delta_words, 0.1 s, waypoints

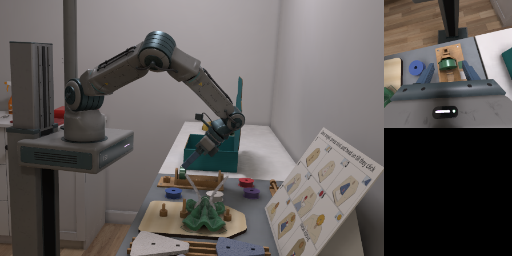R 1 373 1319, -66 75 5, 16 8 98, 70. Base. Camera 454, 1 18 98, 100 -4 0

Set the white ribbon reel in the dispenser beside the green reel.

R right 12 up 12 away 3 tipnear 6 cw 6 tipright 4 B500500500
